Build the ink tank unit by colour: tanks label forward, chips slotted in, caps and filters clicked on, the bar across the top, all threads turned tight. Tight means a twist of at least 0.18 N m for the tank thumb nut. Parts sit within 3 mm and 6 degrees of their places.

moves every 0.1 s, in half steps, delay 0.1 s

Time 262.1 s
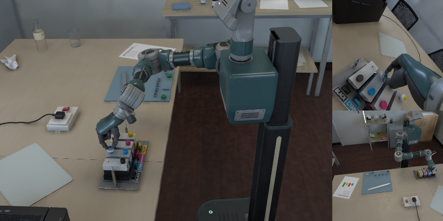C534 R436722521498600501402498480003t513533625i516558626m507543565r490541558l478540552e476681608

R518468564500508500500t501489500i499513500m500500507r500501504l500499503
R529480599500512500500t501494500r500500504l500500502
R534492621500516500500l500500502e551492602
R535498623502516499500m499500502e560490601
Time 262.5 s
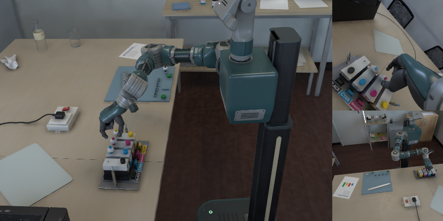C534 R440716536497600500401497487022t515521625i515573626m507543572r490541563l478540556e483678624

R535500623502516499500m499500502r500500502l500500502e571490600
R534502621502516499500r500500503l501499503e581492597
R535500623502516499500e591486595
R535500623502516499500e602482589
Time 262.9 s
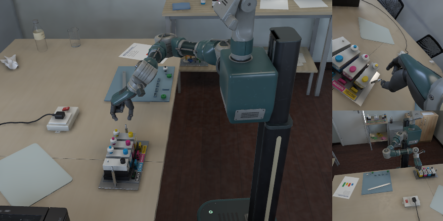C534 R447716563498600501400498499022t515521625i515573626m506543574r490540565l478539559e500676645

R534500621499516498500
R534500621501516497500
R534500621502514499500
R534500621502514499500
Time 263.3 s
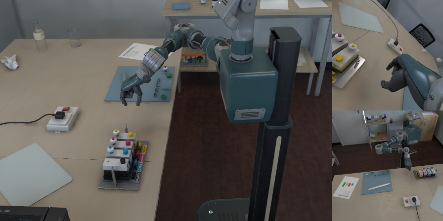C534 R453716586499600501400499509022t515521625i515573626m506543574r490540566l479539560e518673658

R535500623500516500500
R534498621500516500500
R534500621502516499500
R533500622502516499500
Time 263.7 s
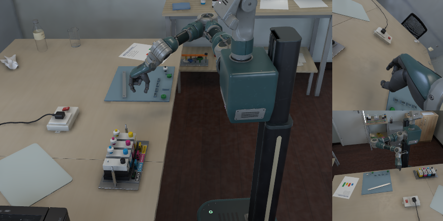C534 R462716616499600501402499521022t515521625i515573626m506543574r490540566l479539560e551663667

R534500624500516500500e605466495
R534498624500516500500e596476491
R534498624500516500500e584476486
R533500622500516500500e567476485
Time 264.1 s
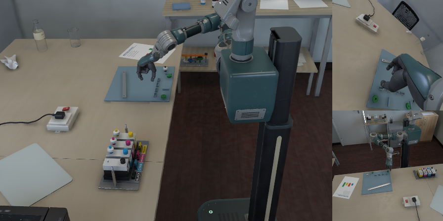C534 R469716642500600501405499532022t515521625i515573626m506543574r490540566l479539560e571657665

R534500624502516499500e558482485
R532498625502516499500
R534502624502516499500
R533506622500516500500
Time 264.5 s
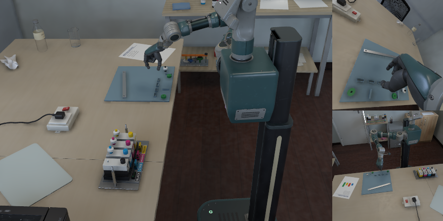C534 R475716666500600501409500541022t515521625i515573626m506543574r490540566l479539560e579654663

R533510622501516502500e511500496
R533518622503516501500e506504499
R531534616502516499500e493510504
R527550604500514500500
